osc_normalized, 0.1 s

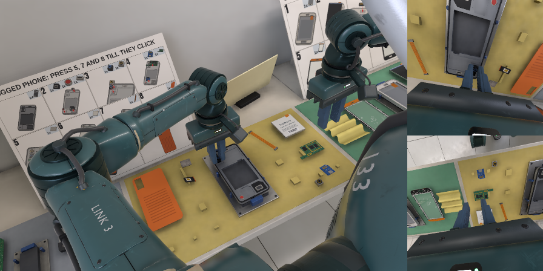R 381 -212 931, 0 0 -100, 0 100 0, 26. L 482 25 864, 0 0 -100, 6 100 0, 11. Base. Camera 39 223 1422, 66 -26 -70, -47 -87 -13

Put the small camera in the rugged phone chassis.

[0.000, 0.000, 0.000, 0.000, 0.000, 0.000, 0.52, 0.001, 0.006, -0.007, 0.000, 0.000, 0.000, 0.82, 0.000, 0.000, 0.000]
